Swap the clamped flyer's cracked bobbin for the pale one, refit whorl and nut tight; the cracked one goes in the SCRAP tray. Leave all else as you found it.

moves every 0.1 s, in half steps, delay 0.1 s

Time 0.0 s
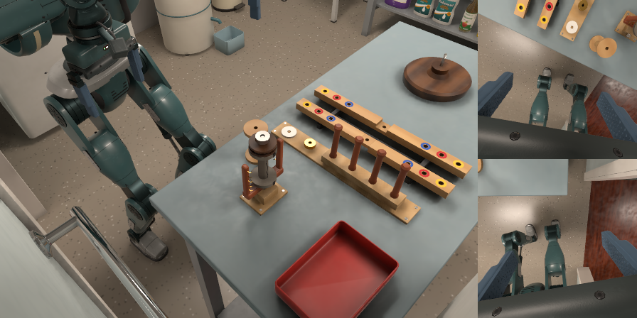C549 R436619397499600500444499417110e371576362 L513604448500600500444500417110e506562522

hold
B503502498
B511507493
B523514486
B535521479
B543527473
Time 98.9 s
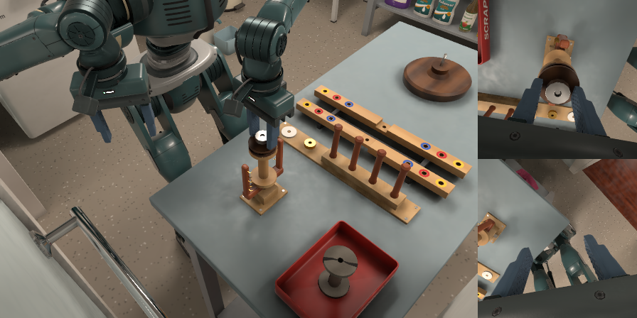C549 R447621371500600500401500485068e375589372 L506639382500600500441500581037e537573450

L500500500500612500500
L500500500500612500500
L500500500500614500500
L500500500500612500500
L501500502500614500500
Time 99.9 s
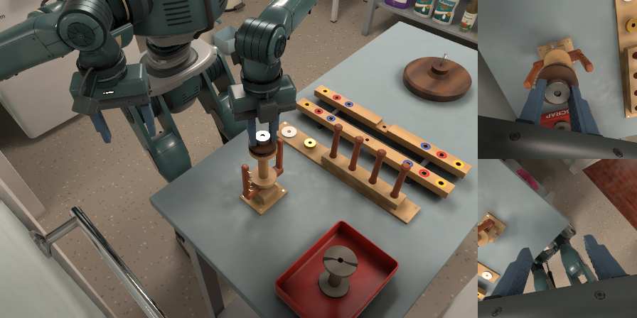C549 R447621371500600500401500485068e375589372 L505639382500600500600500502029e540582449

L504500502500612500500
L504500502500612500500
L504500502500614500500
L504500502500612500500
L504500502500614500500
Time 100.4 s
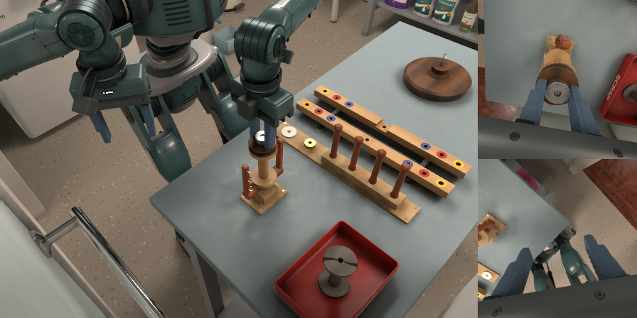C549 R447621371500600500401500485068e375589372 L505639382500600500552500414029e540584449

L506500501500612500500
L506500501500608500500
L506500501500582500500
L504500499500554500500
L504500499500542500500
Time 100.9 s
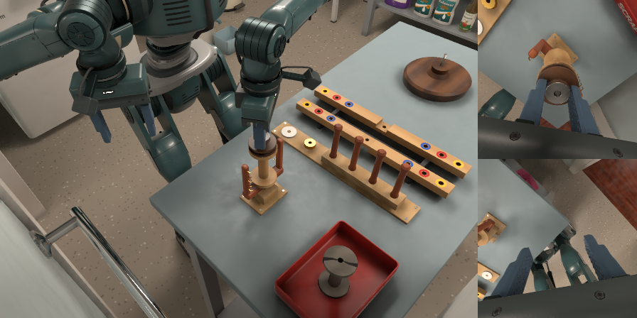C549 R447621371500600500401500485068e375589372 L505639382499600500466500406029e541586449

L504500499500538500500
L504500499500538500500
L504500499499538498500
L504500499499538498500
L504500499500538500500
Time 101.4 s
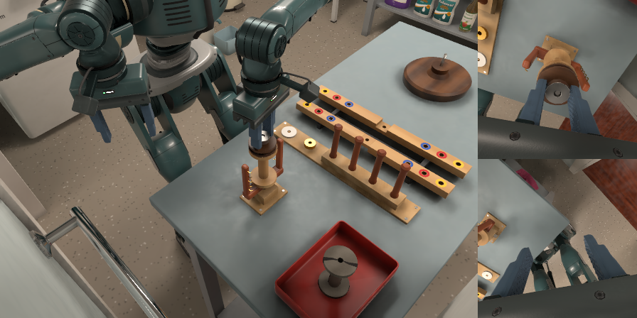C549 R447621371500600500401500485068e375589372 L505639382499600500437500422029e541586449

L504500499500538500500
L504500499499538498500
L504500499499538498500
L503500500500538500500
L501500502500538500500
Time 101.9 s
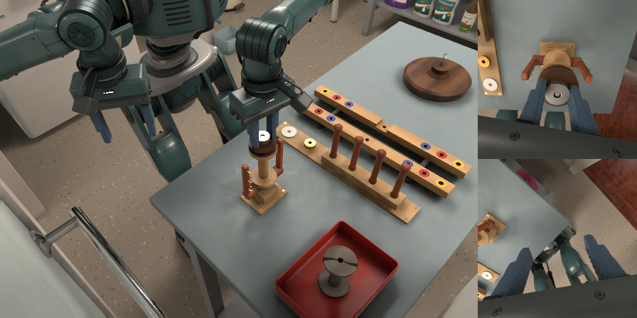C549 R447621371500600500401500485068e375589372 L505639382500600500414500448028e541587449

L502500503502538499500
L504500502502538499500
L504500502500540500500
L504500502499540498500
L504500502500538500500
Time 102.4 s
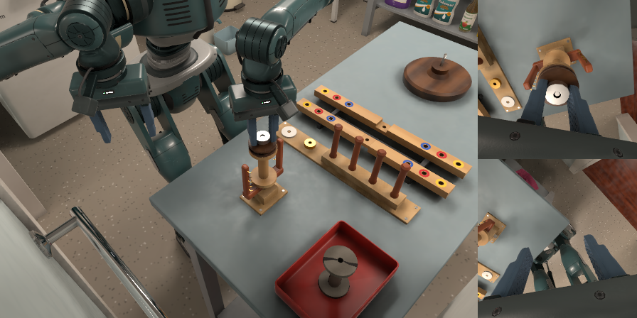C549 R447621371500600500401500485068e375589372 L505639382499600500402499481027e541587449

L504500502500530500500
L500500500500492500500
hold
hold
hold
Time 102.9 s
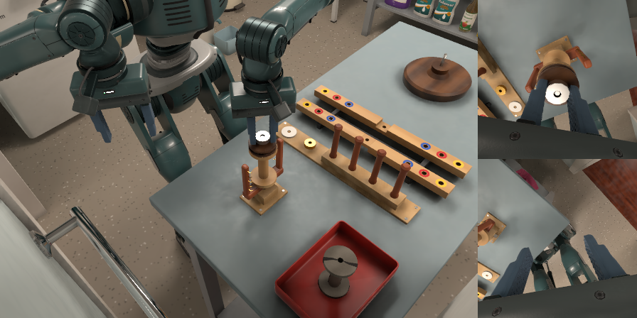C549 R447621371500600500401500485068e375589372 L505639382499600500400499491027e541588449

hold
L502500499500504500500
L502500499500510500500
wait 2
L500500500499506498515
hold
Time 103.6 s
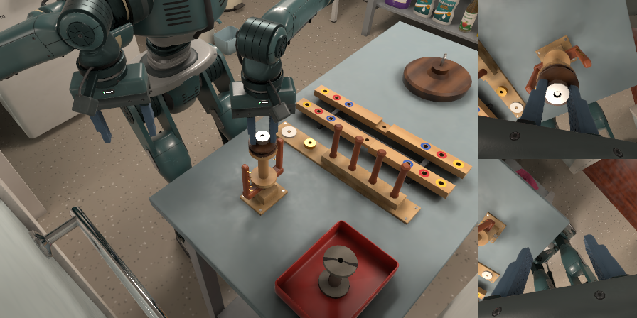C549 R447621371500600500401500485068e375589372 L505639382499600500400499493027e541587449

hold
L500500500
L500496500
L500480500
L501462502
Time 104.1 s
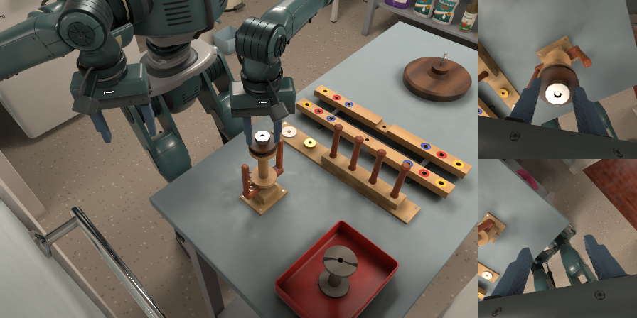C549 R447621371500600500401500485068e375589372 L505638382500600500400500496042e541587449

L504442509
L512430523501500502514
L523436545
L534452567500500500522
L539466578
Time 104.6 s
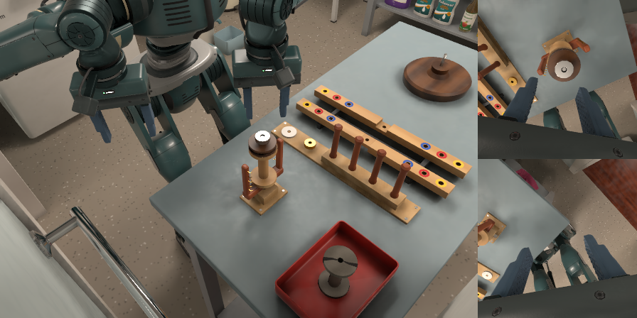C549 R447621371500600500401500485068e375589372 L508624387499600500400499496055e545580453

L540474580500500500512
L538482574
L533484563500500500504
L523488545
L514492529
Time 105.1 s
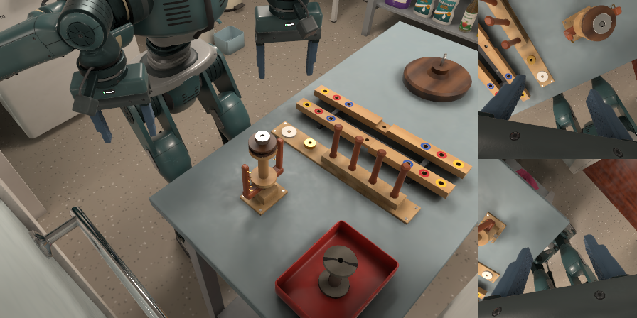C549 R447621371500600500401500485068e375589372 L519617408499600498400499496080e562577470

L508498514
hold
L500500500
hold
hold
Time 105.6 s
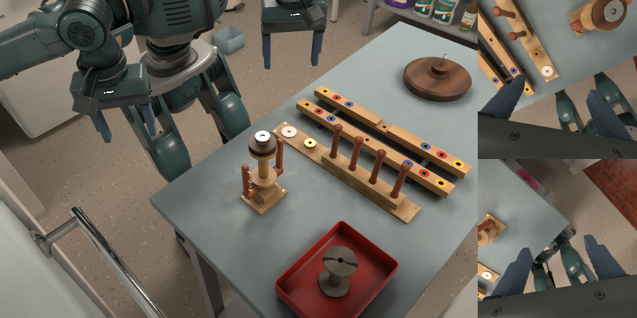C549 R447621371500600500401500485068e375589372 L520616411499600499400499496080e563577472

hold
hold
hold
hold
hold
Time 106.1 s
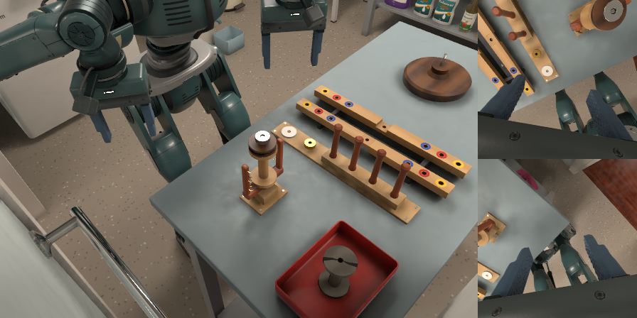C549 R447621371500600500401500485068e375589372 L520616411499600499400499496080e563577471

done
